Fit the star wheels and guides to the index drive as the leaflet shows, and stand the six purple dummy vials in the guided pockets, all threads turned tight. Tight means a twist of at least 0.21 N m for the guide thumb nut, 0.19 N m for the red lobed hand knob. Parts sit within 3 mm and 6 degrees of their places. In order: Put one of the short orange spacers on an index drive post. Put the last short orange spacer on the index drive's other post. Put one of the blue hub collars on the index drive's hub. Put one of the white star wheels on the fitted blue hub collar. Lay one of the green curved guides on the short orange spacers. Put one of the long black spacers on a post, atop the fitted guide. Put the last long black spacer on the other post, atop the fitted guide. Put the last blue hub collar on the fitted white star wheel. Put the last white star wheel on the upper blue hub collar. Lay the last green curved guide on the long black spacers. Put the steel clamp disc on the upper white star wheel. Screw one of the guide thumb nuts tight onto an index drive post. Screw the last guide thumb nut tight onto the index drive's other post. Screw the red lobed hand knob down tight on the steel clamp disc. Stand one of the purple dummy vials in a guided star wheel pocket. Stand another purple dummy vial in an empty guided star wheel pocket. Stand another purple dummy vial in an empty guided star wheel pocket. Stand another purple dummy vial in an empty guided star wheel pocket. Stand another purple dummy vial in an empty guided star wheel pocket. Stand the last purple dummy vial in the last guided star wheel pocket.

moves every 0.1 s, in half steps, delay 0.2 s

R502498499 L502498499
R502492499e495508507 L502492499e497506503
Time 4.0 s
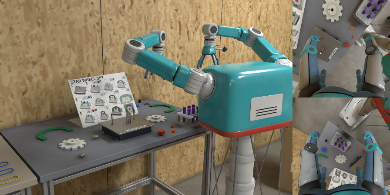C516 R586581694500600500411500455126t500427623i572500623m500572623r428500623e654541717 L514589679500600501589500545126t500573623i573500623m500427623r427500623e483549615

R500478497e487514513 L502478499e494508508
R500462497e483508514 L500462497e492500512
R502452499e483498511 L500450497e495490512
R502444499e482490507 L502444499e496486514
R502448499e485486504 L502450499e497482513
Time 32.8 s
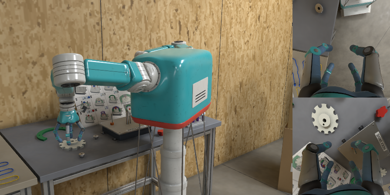C516 R501620703500600500421500439066t500460623i539500623m500539623r461500623e562560742 L415630559500600500600500506059t500537623i537500623m500464623r464500623e429548493

B502497421
B502495423
B503493428
B502491434
B501490439
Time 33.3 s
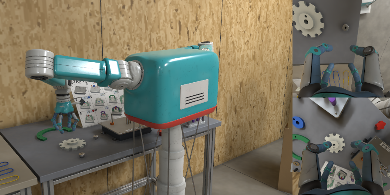C516 R526620706500600500408500461066t500460623i539500623m500539623r461500623e598560726 L406630588500600500598500480059t500537623i537500623m500464623r464500623e401548525

B501488445
B501486453
L502498499 B500485460
B500484465
R500496497 B500482469
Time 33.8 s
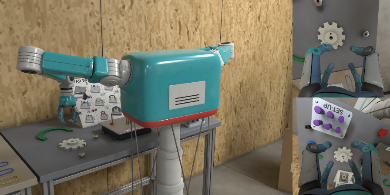C516 R546620704500600500402500481066t500460623i539500623m500539623r461500623e619560710 L404630613500600500592500460059t500537623i537500623m500464623r464500623e387548550

B500481477
R498498501 B501480482
hold
L500496497
L500496497500498500500
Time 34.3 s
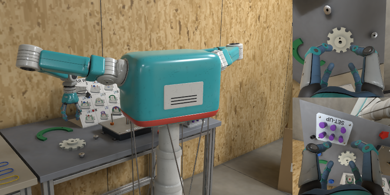C516 R553620702500600500401500489066t500460623i539500623m500539623r461500623e626560702 L405630623500600500588500452059t500537623i537500623m500464623r464500623e383548560

hold
hold
R501506516500496500500 B500500500
R503518533500490500500
R508530553500482500500
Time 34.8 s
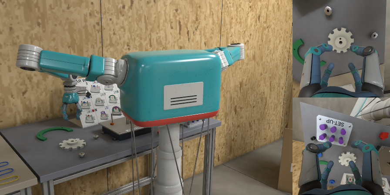C516 R554621702500600500401500489066t500460623i539500623m500539623r461500623e627560700 L405630623500600499588499453059t500537623i537500623m500464623r464500623e383548559

R501542578500476500500 L499498496
R498550592500472500500
R501548592501472499500 L500498494500498500500
R506548587501472499500 L503496492
R506548587501472501500 L503496497500500500500
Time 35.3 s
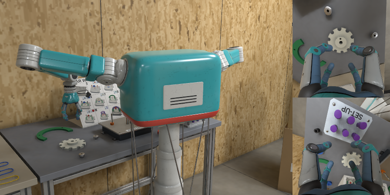C516 R554631721500600499405500470066t500460623i539500623m500539623r461500623e623567703 L405630622500600499588499453059t500537623i537500623m500464623r464500623e383548559

R507550591500472500500 L501498504
R507552591500472500500 L500498506
R505552582500474500500
R505550568503478500500
R504542540503488500500
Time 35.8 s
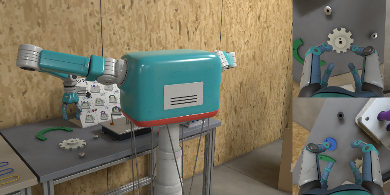C516 R555645746500600499416499446066t500460623i539500623m500539623r461500623e613576708 L405630622500600499589499454059t500537623i537500623m500464623r464500623e383548559

R501532516 L500498500
R500518503
R501506499
hold
R501498499500498500500
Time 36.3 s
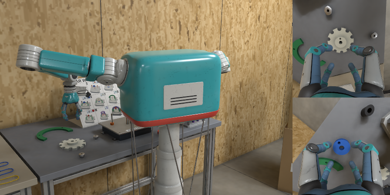C516 R555655754500600500420500440066t500460623i539500623m500539623r461500623e609581708 L405630622500600499589499454059t500537623i537500623m500464623r464500623e383548559

hold
hold
hold
R500508497500496500500
R500522497500492500500
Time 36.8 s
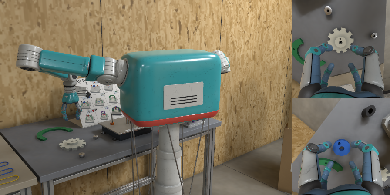C516 R555655754500600500421500439066t500460623i539500623m500539623r461500623e609581708 L405630622500600499589499454059t500537623i537500623m500464623r464500623e383548559

R500534497500492500500e492512500
R500538497500494500500
R499530499
R501518499t500504500i496500500m500496500r504500500
R501508499t500505500i495500500m500495500r505500500
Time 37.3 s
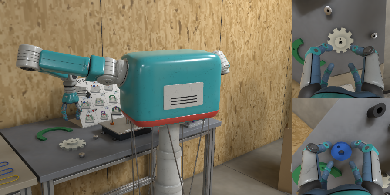C516 R555663753500600500424500435066t500460623i539500623m500539623r461500623e606584708 L405630622500600499589499454059t500537623i537500623m500464623r464500623e383548559

R501502499t500505500i495500500m500495500r505500500
R500500497t500505500i494500500m500494500r506500500
Rt500503500i498500500m500498500r503500500
R501500499t500505499i492500498m500492498r508500498
Rt500511497i484500495m500484495r516500495
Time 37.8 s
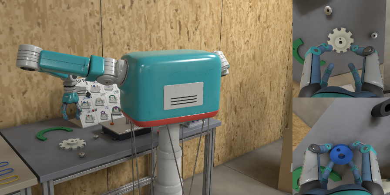C516 R555665753500600500424500435054t500466623i533500623m500534623r466500623e606585708 L405630622500600499589500454059t500537623i537500623m500464623r464500623e383548559

R501498499t500516494i476500491m500476491r524500491
R501484499t500516494
R497466497
R480450481501496501500t500514495
R462446461500494500500i478500492r521500493
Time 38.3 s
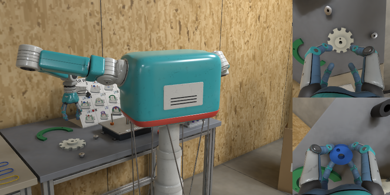C516 R555662753500600500424500435050t500469622i531500623m500532623r468500622e607584708 L405630622500600499589499454059t500537623i537500623m500464623r464500623e383548559

R445452442500494500500i479500492
R432460432500492500500
R427466426500490500500
R426466424500490500500e468490510
R427466423500492500500e461488511
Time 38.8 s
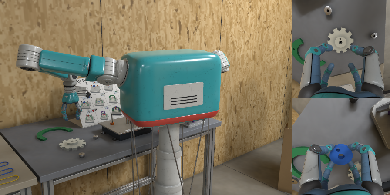C516 R540650738500600500429500429050t500469623i531500623m500531623r468500623e605579710 L405630622500600499589499454059t500537623i537500623m500464623r464500623e383548559

R426466424500492500500
R427466426499490501500
R427466426499490501500
R428466424500492500500
R427466423500492500500
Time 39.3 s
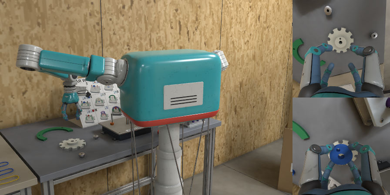C516 R522643719500600500435500424050t500469623i531500623m500531623r468500623e592577712 L405630622500600499589499454059t500537623i537500623m500464623r464500623e383548559

R426466424499490501500
R426466424499490501500
R428466424500492500500
R428466425500492500500m500479492r520500493e411484486
R427466426500490500500
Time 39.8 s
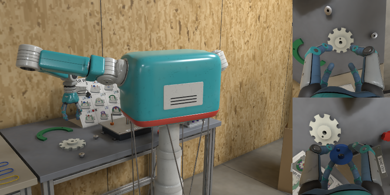C516 R500633697500600500442500418050t500469623i531500623m500531623r468500623e571576712 L405630622500600499589500454059t500537623i537500623m500464623r464500623e383548559

R427466426500490500500
R427466423499492501500
R428466425499492501500
R431468427500492500500
R438476435501492501500
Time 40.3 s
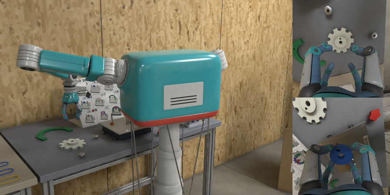C516 R480625676500600499449500414050t500469623i531500623m500531623r468500623e547572704 L405630622500600499589500454059t500537623i537500623m500464623r464500623e383548559

R458498457
R482516481500498500500
R497518494
R501508499
hold
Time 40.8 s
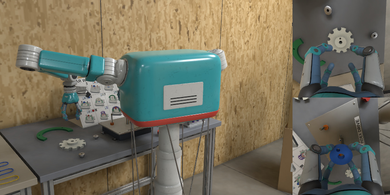C516 R471625666501600500453500412050t500469623i531500623m500531623r468500623e536572697 L405630622500600499589500454059t500537623i537500623m500464623r464500623e383548559

R501498499
hold
R500498500
R499498499
hold
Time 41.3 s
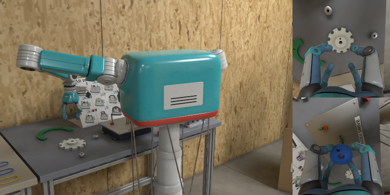C516 R471626666500600500453500412050t500469623i531500623m500531623r468500623e537572697 L405630622500600499589499454059t500537623i537500623m500464623r464500623e383548559

R501500499
R503510497
R503522494500498500500
R503528494
R502530496
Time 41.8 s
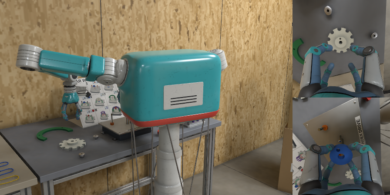C516 R471629666500600500453500412050t500469623i531500623m500531623r468500623e537574697 L405630622500600499589499454059t500537623i537500623m500464623r464500623e383548559

R501530499
R501526499
R500514500
hold
hold
